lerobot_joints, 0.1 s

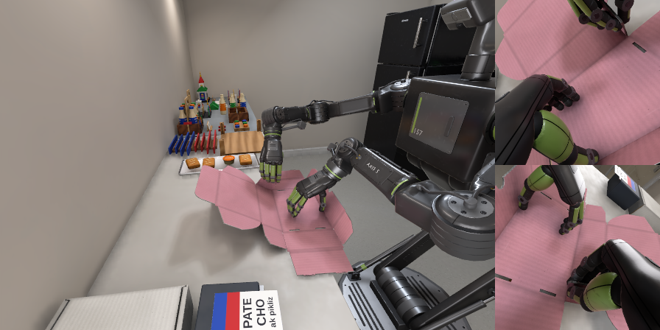R joints 70 33 -65 79 93 -71 -39, 542 -102 898, 0 -1 -100, 21 98 -1, 0, tips 15 41 124, 21 52 125, 4 54 125, -12 56 122, -27 59 109. L joints 71 27 -84 112 35 -86 80, 471 31 857, 2 -1 -100, -100 8 -2, 75, tips 14 -1 124, 21 -92 125, 4 -91 125, -12 -92 122, -27 -93 108. Torso joints 375. Base. Camera 688 616 1312, -6 -90 -44, -99 9 -5
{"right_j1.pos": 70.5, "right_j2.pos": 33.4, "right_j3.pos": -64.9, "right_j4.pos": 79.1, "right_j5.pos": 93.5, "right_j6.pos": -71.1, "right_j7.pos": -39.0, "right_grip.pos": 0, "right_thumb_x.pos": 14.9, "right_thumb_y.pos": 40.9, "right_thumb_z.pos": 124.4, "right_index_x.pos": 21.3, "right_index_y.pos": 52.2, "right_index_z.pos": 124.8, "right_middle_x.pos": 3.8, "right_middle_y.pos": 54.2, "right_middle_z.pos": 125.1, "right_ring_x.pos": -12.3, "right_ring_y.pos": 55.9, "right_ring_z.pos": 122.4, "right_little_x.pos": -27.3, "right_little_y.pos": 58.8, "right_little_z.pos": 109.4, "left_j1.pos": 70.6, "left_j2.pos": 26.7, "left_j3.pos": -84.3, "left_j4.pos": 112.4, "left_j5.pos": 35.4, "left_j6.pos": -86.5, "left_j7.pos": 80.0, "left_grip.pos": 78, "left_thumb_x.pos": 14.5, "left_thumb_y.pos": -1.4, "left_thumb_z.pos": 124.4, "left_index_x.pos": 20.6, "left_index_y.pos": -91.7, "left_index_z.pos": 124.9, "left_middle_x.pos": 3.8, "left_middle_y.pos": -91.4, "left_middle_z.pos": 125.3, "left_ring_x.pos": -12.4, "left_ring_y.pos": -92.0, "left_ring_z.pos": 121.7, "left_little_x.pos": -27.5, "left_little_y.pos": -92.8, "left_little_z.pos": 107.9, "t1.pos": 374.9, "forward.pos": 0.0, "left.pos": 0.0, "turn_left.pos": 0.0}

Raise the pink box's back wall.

{"right_j1.pos": 69.6, "right_j2.pos": 35.4, "right_j3.pos": -65.7, "right_j4.pos": 84.0, "right_j5.pos": 90.7, "right_j6.pos": -68.1, "right_j7.pos": -36.4, "right_grip.pos": 0, "right_thumb_x.pos": 19.8, "right_thumb_y.pos": 77.7, "right_thumb_z.pos": 103.5, "right_index_x.pos": 19.3, "right_index_y.pos": 35.1, "right_index_z.pos": 116.8, "right_middle_x.pos": 4.6, "right_middle_y.pos": 44.4, "right_middle_z.pos": 120.1, "right_ring_x.pos": -12.1, "right_ring_y.pos": 48.5, "right_ring_z.pos": 119.2, "right_little_x.pos": -26.5, "right_little_y.pos": 55.3, "right_little_z.pos": 108.5, "left_j1.pos": 69.7, "left_j2.pos": 26.8, "left_j3.pos": -84.9, "left_j4.pos": 111.6, "left_j5.pos": 35.5, "left_j6.pos": -85.5, "left_j7.pos": 79.6, "left_grip.pos": 63, "left_thumb_x.pos": 13.9, "left_thumb_y.pos": -12.8, "left_thumb_z.pos": 125.0, "left_index_x.pos": 20.4, "left_index_y.pos": -90.8, "left_index_z.pos": 124.7, "left_middle_x.pos": 4.6, "left_middle_y.pos": -84.3, "left_middle_z.pos": 126.3, "left_ring_x.pos": -12.4, "left_ring_y.pos": -92.1, "left_ring_z.pos": 121.7, "left_little_x.pos": -27.4, "left_little_y.pos": -93.1, "left_little_z.pos": 108.1, "t1.pos": 374.9, "forward.pos": 0.0, "left.pos": -0.1, "turn_left.pos": 0.0}
